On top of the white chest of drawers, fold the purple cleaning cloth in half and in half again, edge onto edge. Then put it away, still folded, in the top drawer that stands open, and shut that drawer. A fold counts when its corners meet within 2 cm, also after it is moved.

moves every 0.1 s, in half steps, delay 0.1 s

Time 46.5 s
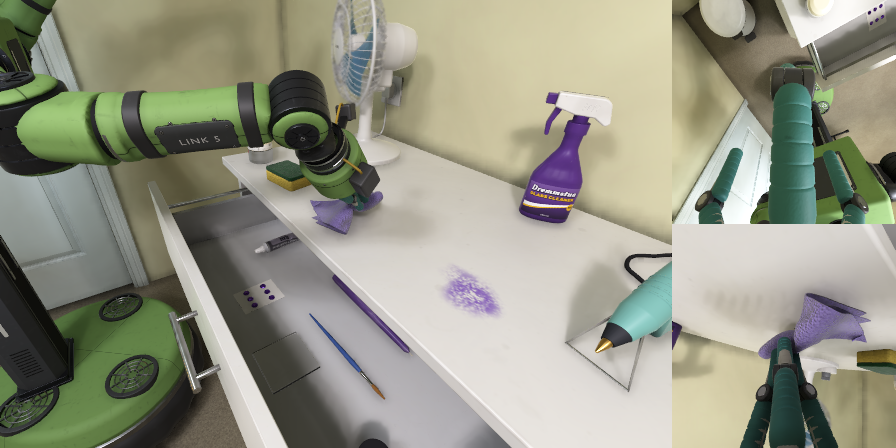C531 R508565370538574555414551490004e416527338 L411490474500600500554500416102e351468484

R510524478
R506508489500500500522
R504488495
R500472494498500499504
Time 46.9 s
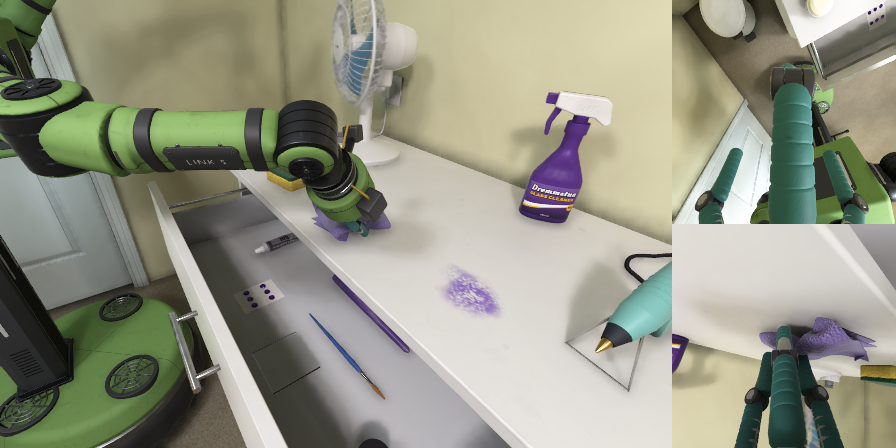C531 R509570365537575555414550491028e419528342 L412490474500600500554500416102e351468484

R493454497491504497500
R480444503481506495500
R467444520471510491500
R455454541467510490500
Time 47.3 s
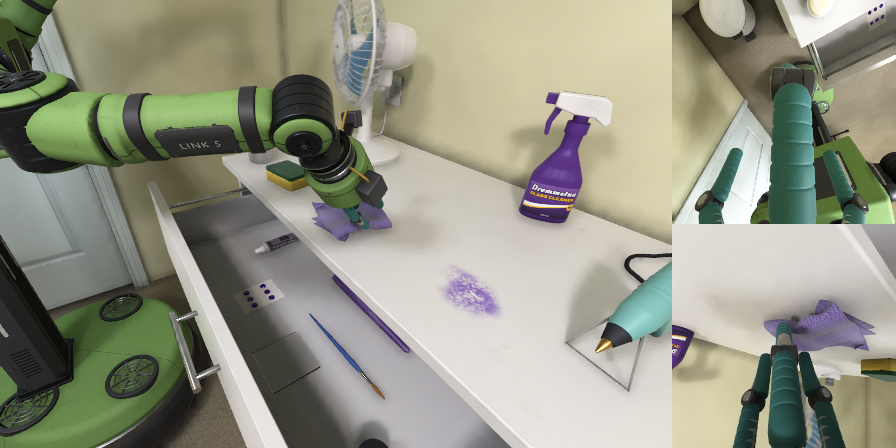C531 R509564364539576551415551489035e416526339 L412490474500600500554500416102e351468484

R449470562466510487500
R445482578466510487500
R443490585466510487500
R442490587466510489500
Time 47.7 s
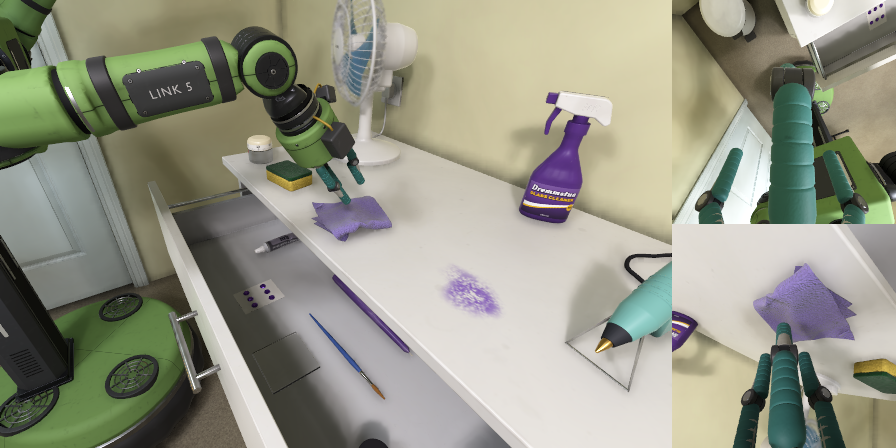C531 R501558373548582532417554484035e409522330 L411490474500600500554500416102e352468484

R453492568471508491500
R475494540483506494500
hold
hold
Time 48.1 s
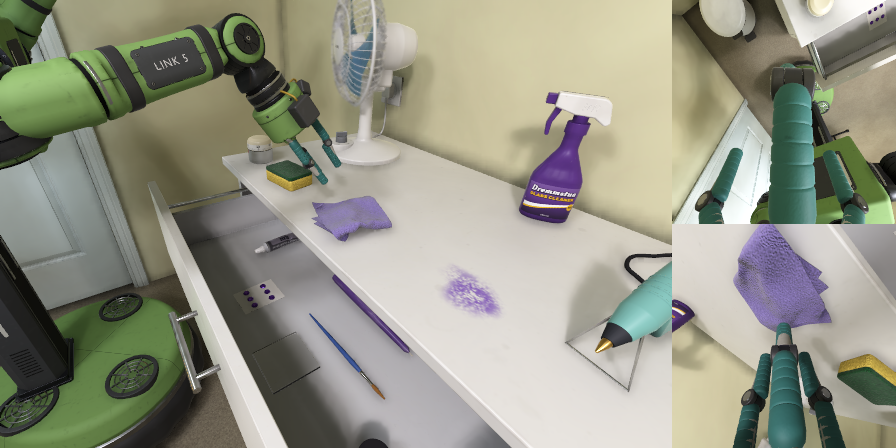C531 R492556385554583514420556479035e410522331 L411490474500600500554500416102e352468484

hold
R501506503
R512526513500496500500
R524552522500494500500e517510517
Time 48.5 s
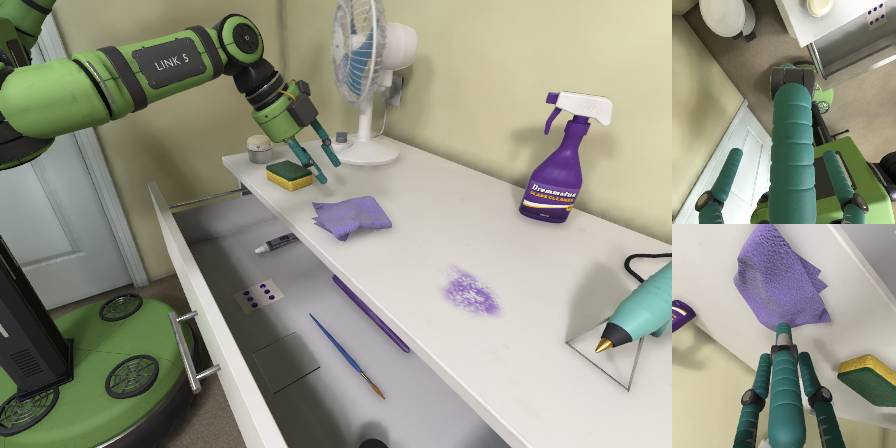C531 R492556385554583514420556479035e410522331 L411490474500600500554500416102e351468484

R533572527500492500500e521512523
R533572525500492500500
R525562520
R515548510
